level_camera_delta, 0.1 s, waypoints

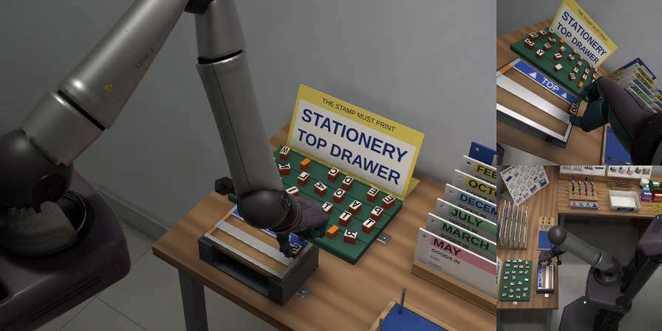R 60 1012 911, 2 100 1, 59 -2 81, 18, tips 15 23 124, 16 68 125, 7 44 65, -10 42 57, -22 41 52. Base. Camera 1087, -2 67 74, 100 3 0

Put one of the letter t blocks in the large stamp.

R506492504500500501498t500502500i500501500m500499506r500499503l500500503 B500501500
